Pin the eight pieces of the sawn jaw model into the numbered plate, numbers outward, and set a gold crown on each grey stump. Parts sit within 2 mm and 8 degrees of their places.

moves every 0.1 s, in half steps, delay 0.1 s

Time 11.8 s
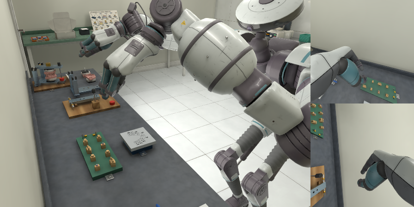C526 R424564505422562513465476409010t521537653i523580655m509555593e503571627 L467565403465591522546496589010t521463653i523421655m508445593e585573364

R492504531514490481500 L436586515446524465500
R497500510 L444586511449524462500
L452584507450524460500e445482551
L459580505451524459500e450480550
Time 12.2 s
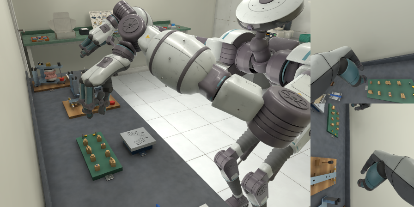C526 R422565513430570515471491405010t521537653i523580655m509555593e504569629 L455582405490599490561514578010t521463653i523421655m508445593e571568375

L469576502453524460500e454482548
L476572499455522459500
L482566497458520459500
L488558496461516461500
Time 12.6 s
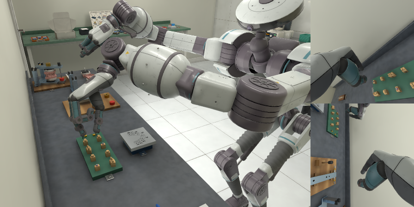C526 R422565513431570515471491405010t521537653i523580655m509555593e504569629 L449597404514589457577517561010t521463653i523421655m508445593e561564385

L492546497468512466500
L497534498475508474500
L500518497486504485500
hold
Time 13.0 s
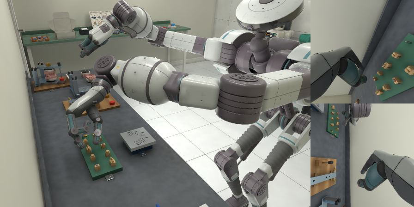C526 R422565513431570515471491405010t521537653i523580655m509555593e504569629 L448606403529571436586510550010t521463653i523421655m508445593e555564393

hold
hold
L500504503
L498522509e498502503
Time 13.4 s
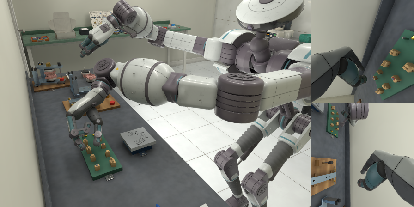C526 R422565513431570515471491405010t521537653i523580655m509555593e504569629 L448606402530569435586509550010t521463653i523421655m508445593e554565394

L499542514
L499550519500502500500
L500548520t500498500i500502500
L499542514500502500500t501496499i501503499m500500499
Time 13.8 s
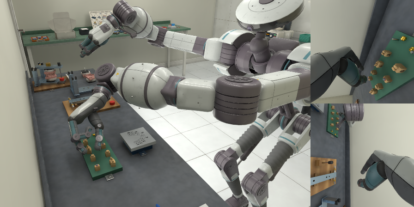C526 R422565513431570515471491405010t521537653i523580655m509555593e504569629 L448613405530570435586509549010t521463653i523421655m508445593e553567395

L500536510t500499500i500502500m500500501
L500528503m500500501
L502522501
hold
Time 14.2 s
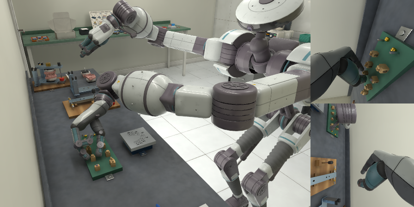C526 R422565513431570515471491405010t521537653i523580655m509555593e504569629 L448621407530569434587509549007t521461653i523423655m508446593e553572396

L500504500
Lt501500500
Lt501497500i501504500
Lt501495500i501505500
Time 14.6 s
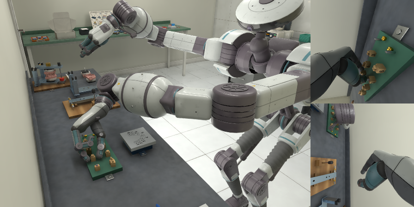C526 R422565513431570515471491405010t521537653i523580655m509555593e504569629 L448622407530569434587509549007t521462653i523423655m508446593e553573396

Li501505500
Lt500496500i500501500
Lt500498499i500504499m500500499
Lt501497499i501506498m500501496
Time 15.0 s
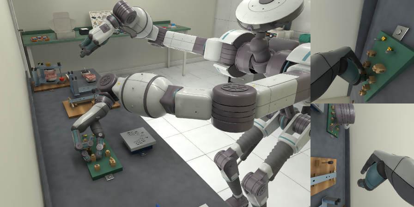C526 R422565513431570515471491405010t521537653i523580655m509555593e504569629 L448622407530570434587509549002t521458654i524425656m508445593e553573396

Lt501498499i501505498
Lt501496499i501505499m500500496
Lm500500496
hold
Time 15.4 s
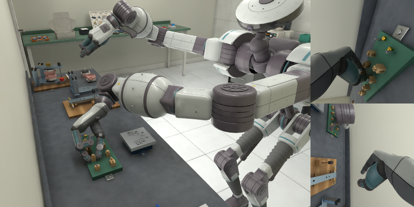C526 R422565513431570515471491405010t521537653i523580655m509555593e504569629 L448622407529570434587509549002t521459653i524427655m508446589e553573396

hold
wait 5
L500494500
L500484500
L500472500
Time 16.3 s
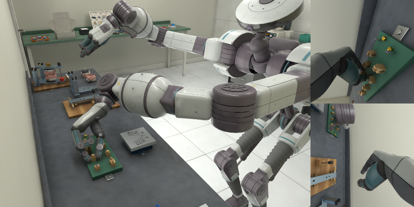C526 R422565513431570515471491405010t521537653i523580655m509555593e504569629 L448622407529570434587509549002t521459653i524427655m508446586e553572396

L502466501e504476498
L505468504500504500500
L511474506498510499500
L518482509501520498500
